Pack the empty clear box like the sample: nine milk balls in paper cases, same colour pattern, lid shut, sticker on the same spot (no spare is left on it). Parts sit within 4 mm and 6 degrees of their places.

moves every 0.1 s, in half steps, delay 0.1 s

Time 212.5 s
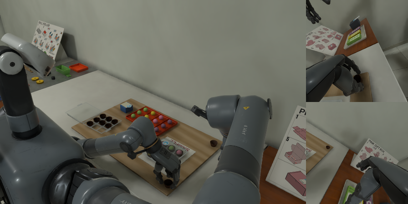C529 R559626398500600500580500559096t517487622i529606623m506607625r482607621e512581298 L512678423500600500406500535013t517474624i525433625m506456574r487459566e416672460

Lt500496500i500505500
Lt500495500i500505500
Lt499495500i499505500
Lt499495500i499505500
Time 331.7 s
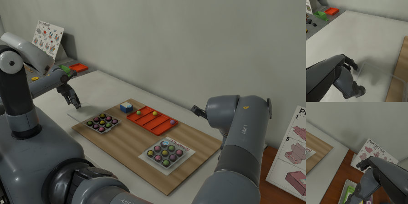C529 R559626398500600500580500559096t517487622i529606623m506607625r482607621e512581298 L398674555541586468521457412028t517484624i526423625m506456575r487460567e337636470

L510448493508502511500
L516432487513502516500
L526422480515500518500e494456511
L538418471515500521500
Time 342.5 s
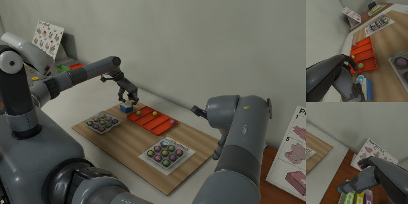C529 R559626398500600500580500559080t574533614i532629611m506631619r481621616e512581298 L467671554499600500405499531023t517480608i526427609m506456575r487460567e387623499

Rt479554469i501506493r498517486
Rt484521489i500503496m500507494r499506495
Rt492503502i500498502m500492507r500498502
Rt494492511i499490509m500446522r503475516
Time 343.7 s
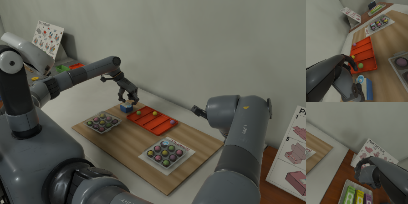C529 R559626398500600500580500559000t536578595i530610620m506540565r487537562e512581298 L467671554499600500405499531022t517480608i526427609m506456575r487460567e387623499

Rt499499499 L496508501t500493498i499507497m500500497r500500498
L496510501501500501500t500501500i500501500m500500499r500500499
Rt500500499 L497510500t501496499i500505499m500500499r500500498
L499510499t500501501i500498501m500500502r500500501
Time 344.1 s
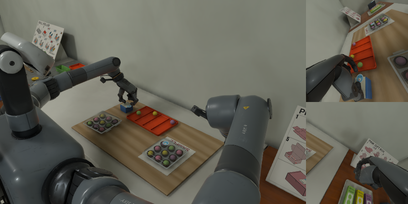C529 R559626398500600500580500559000t535577595i530610620m506540564r487538559e512581298 L466673554498600501405498531016t517477607i526432608m506456573r487460566e387624498

L500508500
L503506500
L503504500
L501502501
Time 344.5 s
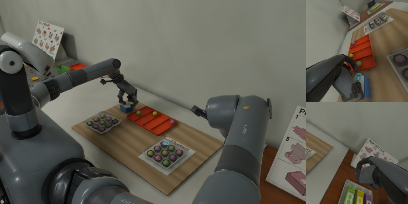C529 R559626398500600500580500559000t535577594i530610620m506540564r487538559e512581298 L467675554498600501405498531017t517477608i526431608m506456575r487460567e387624498

L501502501
hold
L500502500
L501502501
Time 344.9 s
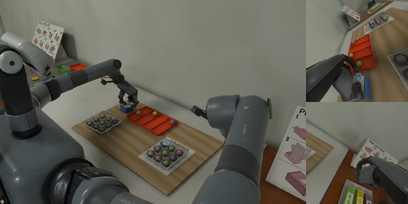C529 R559626398500600500580500559000t535577594i530610620m506540564r487538559e512581298 L467675554498600501405498531017t517477608i526430608m506456575r487460567e388625498

hold
L501502499
L501502499
L501502501
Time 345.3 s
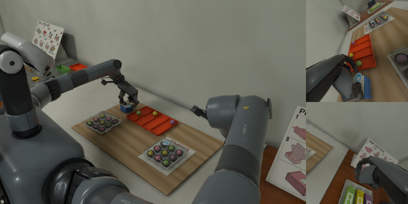C529 R559626398500600500580500559000t535577594i530610620m506540564r487538559e512581298 L467676554498600501405498531017t517477608i526430608m506456575r487460567e388625498

L501502501
hold
L500500500
hold
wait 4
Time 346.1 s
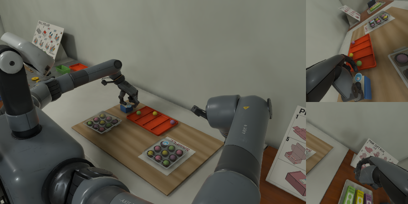C529 R559626398500600500580500559000t535577594i530610620m506540564r487538559e512581298 L468676555498600501405498531017t517477607i526430608m506456575r487460567e389625498

L499502499t500501500
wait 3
Lt500496501i500504501
hold
Li500505500
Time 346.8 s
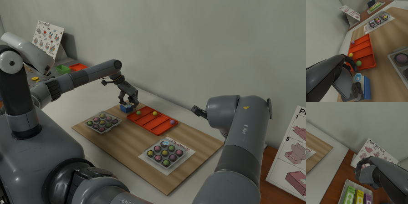C529 R559626398500600500580500559000t535577594i530610620m506540564r487538559e512581298 L467676555498600501405498531016t517476607i526432609m506456575r487460567e388625498

Lt500497500i500504500
hold
Lt500498500i500501500
Lt500501500
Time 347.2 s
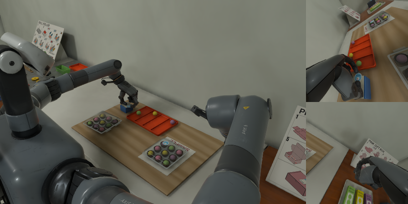C529 R559626398500600500580500559000t535577594i530610620m506540564r487538559e512581298 L467676554498600501405498531010t517472607i525436609m506456575r487460567e388625498

Lt500500499i500503498m500500499r500500499
Lt500499499i500504498m500500497r500500497
hold
Lt500497500i499504499m500500497r500500497
Lm500500497r500500497
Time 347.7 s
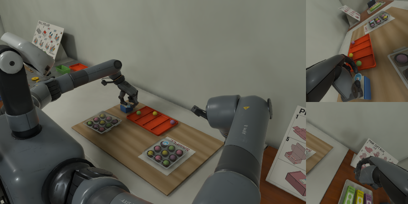C529 R559626398500600500580500559000t535577594i530610620m506540564r487538559e512581298 L467676554498600501405498531009t517472607i525437608m506456572r487460564e388625498

Lm500500497r500500497
Lm500500497r500500497
hold
L500500500m500500497r500499498
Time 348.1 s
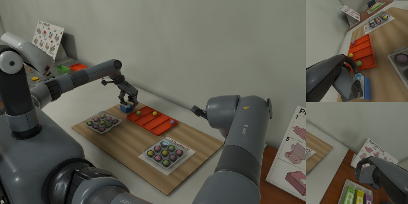C529 R559626398500600500580500559000t535577594i530610620m506540564r487538559e512581298 L467676554498600501405498531009t517472607i525437609m506456568r487460560e388625498

L500496500t500499499
L499492501i500503499m500500499r500499500
L500488500
L500486500m500500501r500500501
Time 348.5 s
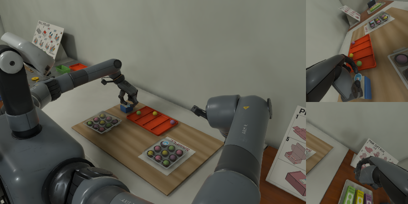C529 R559626398500600500580500559000t535577594i530610620m506540564r487538559e512581298 L467674555498600501405498531009t517472607i525437609m506456567r487459559e388624498

L500488500m500500502r500500501
L500492500i500502499r500500502
hold
Lm500500501
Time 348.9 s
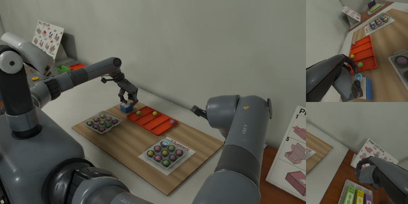C529 R559626398500600500580500559000t535577594i530610620m506540564r487538559e512581298 L467673554498600501405498531009t517472607i525437609m506456569r487458561e388624499

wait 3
R491504511501498499500 L497490497
R483510525504496499500 L493480490
R479516544504492499500 L483474474500498500500
R476518561506490497500 L473476456499494499500
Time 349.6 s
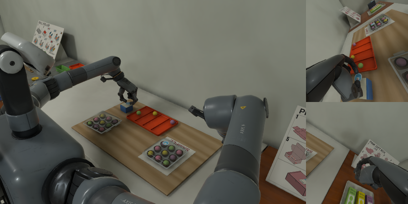C529 R556628402500600502579498561000t535577594i530610620m506540564r487538559e516583300 L466670553498600501405498531009t517472607i525437609m506456569r487458561e383623498

R473520569507490496500 L459484436499492499500
R470520572507492496500 L448494419500490500500
R464520572506492497500 L442502411500490500500e394448464
R460520573506490497500 L447510412499490499500e408432459
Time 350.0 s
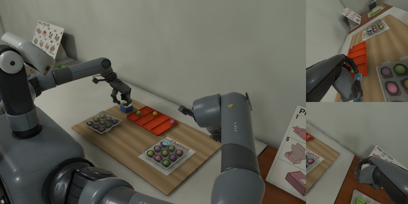C529 R550632417502600507575494566000t535577594i530610620m506540564r487538559e528594310 L457667538498600502403498524009t517472607i525437609m506456569r487458561e361615492

R456522575507490496500 L459518430497490500500e439446467
R450522575507490496500 L472520452497492500500e465458476
R444522575507490496500e532532569 L483514474499494499500e480474486
R439520572506492497500 L492508489e489490491
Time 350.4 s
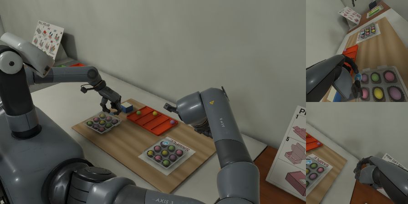C529 R540637434504599511569489571000t535577594i530610620m506540564r487538559e537602325 L449671524498600501402498518009t517472607i525437609m506456569r487458561e351605486

R433520569507492496500 Le500496500
R429522565507490496500
R426520559506490497500
R422520555507490499500
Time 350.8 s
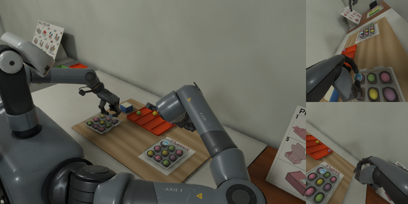C529 R523642451506598517563484576000t535577594i530610620m506540564r487538559e541608342 L448671524499600501401499517009t517472607i525437609m506456569r487458561e350605486

R421520550508492497500
R418520545507492496500
R418522539506490497500
R419522535506490497500
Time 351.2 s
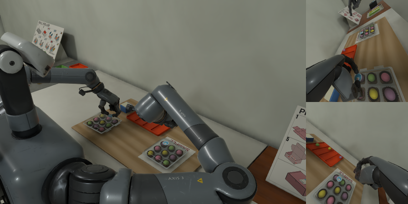C529 R507646460507597521558479579000t535577594i530610620m506540564r487538559e541613358 L448671524499600501402499517009t517472607i525437609m506456569r487458561e350605486

R421520528507490496500
R419520524508490497500
R422520518507490499500
R428520515506492497500
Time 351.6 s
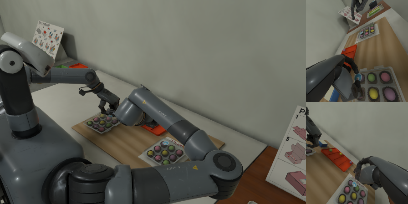C529 R490651467507596527552474582000t535577594i530610620m506540564r487538559e538616372 L448671524499600501402499517009t517472607i525437609m506456569r487458561e350605486

R432520511506492497500e477524548
R432522508507490499500
R436522504507490499500
R439522501507490496500
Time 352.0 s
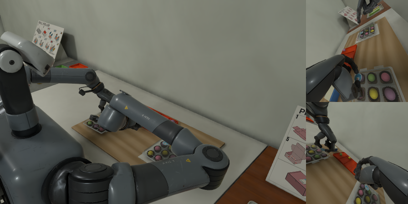C529 R474656469507595531545469584000t535577594i530610620m506540564r487538559e533621381 L448671524499600501402499517009t517472607i525437609m506456569r487458561e350604486

R442520504507490496500
R443520508506490497500
R443520522506492497500
R440522536506492497500e462486558
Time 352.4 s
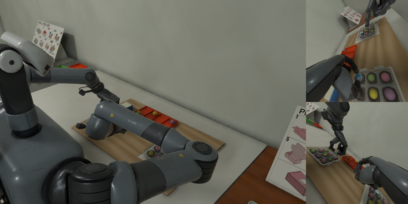C529 R461660471507593536538464585000t535577594i530610620m506540564r487538559e527623390 L448671524499600501402499517009t517472607i525437609m506456569r487458561e350604486

R445520541506492497500e463458559
R452516537504492499500e462450552
R463512528503494500500e467466538
R477508517503496500500e477484523
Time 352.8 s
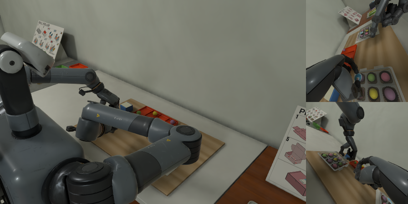C529 R450665480507591540533460586000t535577594i530610620m506540564r487538559e519615402 L448671524499600501401499517009t517472607i525437609m506456569r487458561e350605486

R490504507e490492510
hold
hold
hold
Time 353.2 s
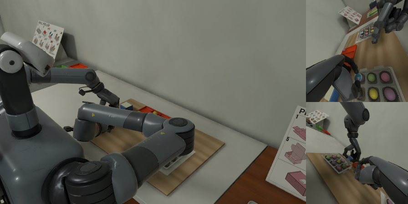C529 R448665481506591541532459586000t535577594i530610620m506540564r487538559e517614403 L448671524499600501402499517009t517472607i525437609m506456569r487458561e350605486

hold
L499502499500498500500
L496506496
L493508496500496500500
L494508497499496499500
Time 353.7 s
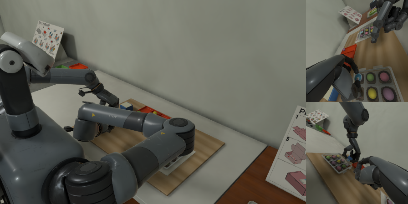C529 R448665481506591541532459586000t535577594i530610620m506540564r487538559e517614403 L447673523499600500401499515009t517472607i525437609m506456569r487458561e350604486

L500500500500500500500
hold
hold
hold
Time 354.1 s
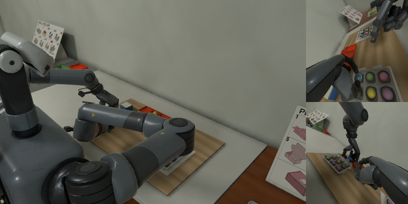C529 R448665481506591541532459586000t535577594i530610620m506540564r487538559e517614403 L447673523499600500401499515009t517472607i525437609m506456569r487458561e350604486

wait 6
L499502499
L494504497499498499500
L494508497500496497500
L497510497
L499508499500500500500
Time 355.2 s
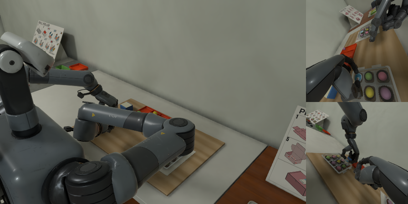C529 R448665481506591541532459586000t535577594i530610620m506540564r487538559e517614403 L446674523500600500401500514009t517472607i525437609m506456569r487458561e349603485

L501506501
L504506501
L503504500
L503502500
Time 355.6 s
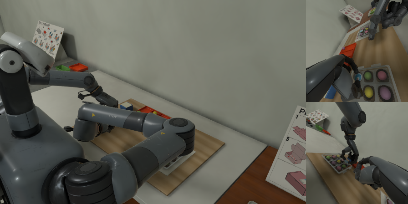C529 R448665481506591541532459586000t535577594i530610620m506540564r487538559e517614403 L447676523500600500401500514009t517472607i525437609m506456569r487458561e349604485

L501502501
hold
L500502500
L501502499
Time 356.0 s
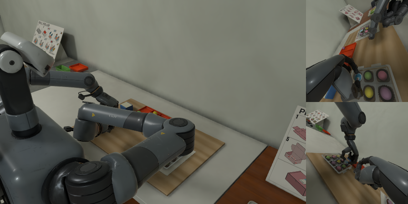C529 R448665481506591541532459586000t535577594i530610620m506540564r487538559e517614403 L447676523500600500401500514009t517472607i525437609m506456569r487458561e350605486

L503502500
hold
L501502501
L501504501
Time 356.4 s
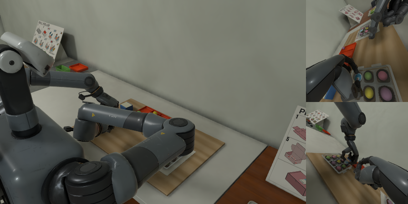C529 R448665481506591541532459586000t535577594i530610620m506540564r487538559e517614403 L447676523500600500401500514009t517472607i525437609m506456569r487458561e350605486

L500500500
hold
hold
hold
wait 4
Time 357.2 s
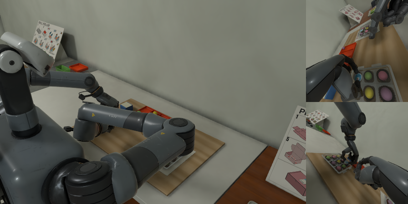C529 R448665481506591541532459586000t535577594i530610620m506540564r487538559e517614403 L447676523500600500401500514009t517472607i525437609m506456569r487458561e350605486

hold
R497506508500498500500e496496504
R494514520500496500500e489486511
R491522534500494500500e483482517 L499502499
R488530545500494500500
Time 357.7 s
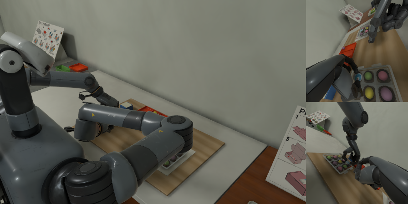C529 R447668485505591541529459587000t535577594i530610620m506540564r487538559e515612405 L447676523500600500401500514009t517472607i525437609m506456569r487458561e350605486

R487534552501494501500
R488536557501494501500
R495528549
R500516537500496500500
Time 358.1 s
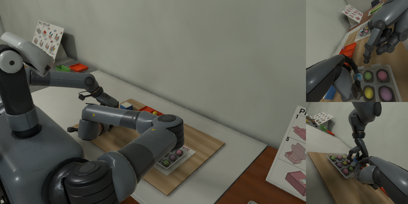C529 R444676498503591541526459588000t535577594i530610620m506540564r487538559e509615409 L447676523500600500401500514009t517472607i525437609m506456569r487458561e350605486

R501508524
R501504513
hold
hold
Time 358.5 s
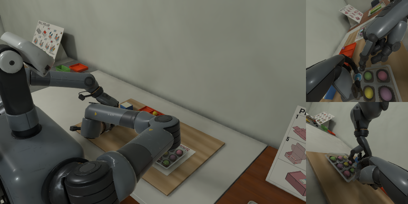C529 R445677500503591541525459588000t535577594i530610620m506540564r487538559e508616410 L447676523500600500401500514009t517472607i525437609m506456569r487458561e350605486

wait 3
R499500501
R497502506
R496504510
R496504510
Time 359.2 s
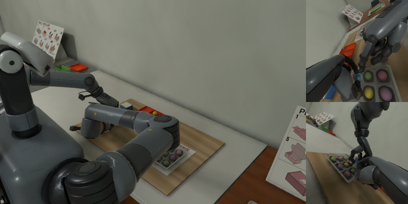C529 R444677502503591541525459588000t535577594i530610620m506540564r487538559e507616410 L447676523500600500401500514009t517472607i525437609m506456569r487458561e350605486

R497504508
R497504508500502500500
R496504510
R497502511
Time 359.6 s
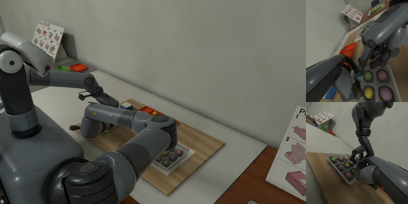C529 R443678504503591541526460588000t535577594i530610620m506540564r487538559e505617411 L447676523500600500401500514009t517472607i525437609m506456569r487458561e350605486

R501500513
R503500511
R503502508
R503504503
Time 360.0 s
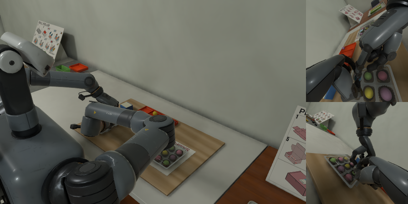C529 R444678506503591541526460588000t535577594i530610620m506540564r487538559e504617412 L447676523500600500401500514009t517472607i525437609m506456569r487458561e350605486

R504506501
R506506503
R506506503
R504506501
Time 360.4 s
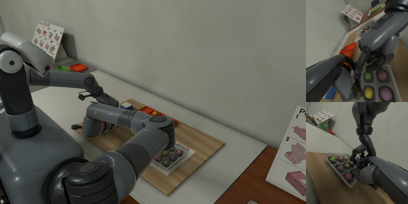C529 R444680506503591541526459588000t535577594i530610620m506540564r487538559e504618412 L447676523500600500401500514009t517472607i525437609m506456569r487458561e350605486

R504506501
R504506501
R504506501
R500500500 L500500500
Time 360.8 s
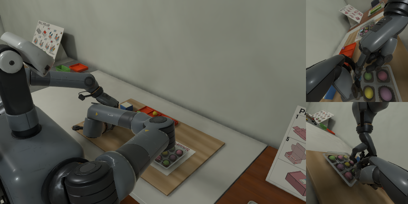C529 R445681507503591541525459588000t535578594i530611620m506540564r487538559e504618412 L447676523500600500401500514009t517472607i525437609m506456569r487458561e350605486

hold
Ri500499501
hold
Ri500498501
hold
Ri500499500
R500502500i500499500
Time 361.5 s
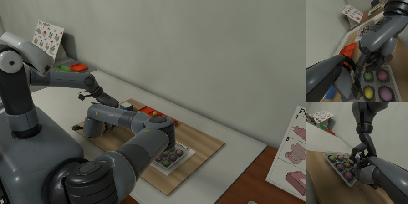C529 R445680507503591541526459588000t535578594i530610621m506540564r487538559e504618412 L447676523500600500401500514009t517472607i525437609m506456569r487458561e350605486

R500506500
Ri500498501
hold
hold
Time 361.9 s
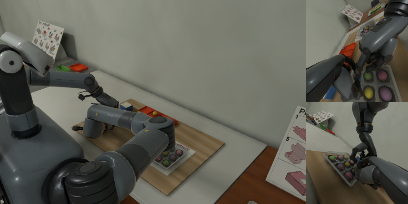C529 R445681507503591542526459587000t535578594i530611620m506540564r487538559e504618412 L447676523500600500401500514009t517472607i525437609m506456569r487459561e350605486

Rt500499501 L501500501t501500500m500500501r500501501
Ri500497501 Lt500503501i500498500m500500503r500501502
Lt500506501i501493500m500500505r500501504
Lt500507501i501491500m500500505r500500504
Rt500498501 L501500501t500507501i501491500r500500503
Ri500497501 Lt500504500
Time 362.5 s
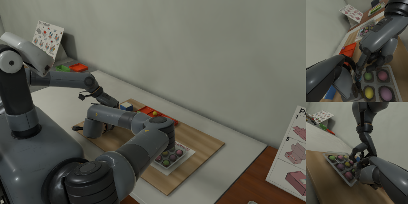C529 R445681507503591542526459587000t535578594i530611620m506540564r487538559e504618412 L447676523500600500401500514018t517478608i526430609m506456574r487460566e350605486

L500494500i500499500
L500488500t500501499
Rt500499502i500497501 L501482504t500500499
L501482507t500499500
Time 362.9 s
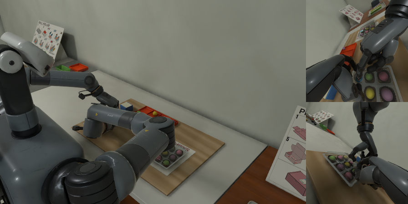C529 R445681507503591542526459587000t535577594i530610620m506540564r487538559e504618412 L448674523500600500401500514022t517481607i526428609m506456575r487460566e350604486

R501498499 L500488506
R500490497
R499488487
R497488477t500500499i500499500
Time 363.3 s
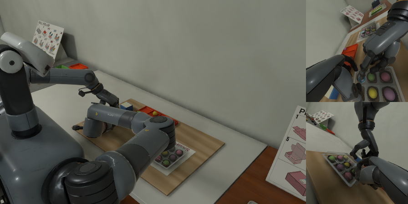C529 R445679506503591541526459588000t535577595i529608621m506540564r487538559e505617411 L448672524500600500401500514021t517480608i526428609m506456575r487460566e350604486

R497492483i500502499
hold
hold
Ri500501500
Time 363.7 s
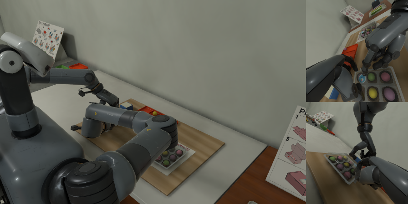C529 R445678503503591541526459588000t535577594i529609620m506540564r487538559e506616411 L448672524500600500401500514021t517480608i526428609m506456575r487460566e350604486

hold
hold
R503498508
R504498516
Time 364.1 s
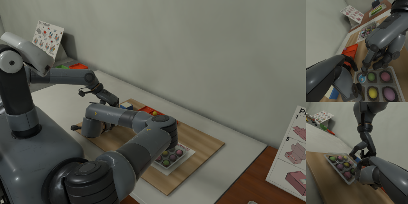C529 R445678504503591541526459588000t535577594i530610621m506540564r487538559e506616411 L448672524500600500401500514021t517480608i526428609m506456575r487460566e350604486

R503500520
R503500517
R503504511
R500508503
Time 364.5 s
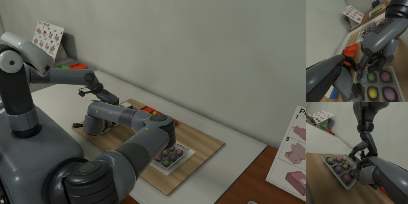C529 R445678508503591541526460588000t535577594i530610621m506540564r487538559e504617412 L448672524500600500401500514021t517480608i526428609m506456575r487460566e350604486

R500510500
R500510500
R500510500
R500510500
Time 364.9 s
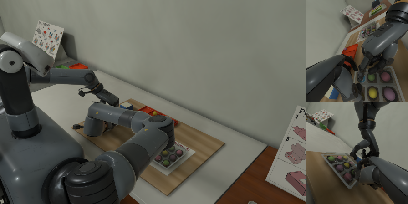C529 R445680508503591541526459588000t535577594i530610620m506540564r487538559e504618412 L448672524500600500401500514021t517480608i526428609m506456575r487460566e350604486

R501512499
R501514499t500500501
Rt500499502
Rt500498503i500498501
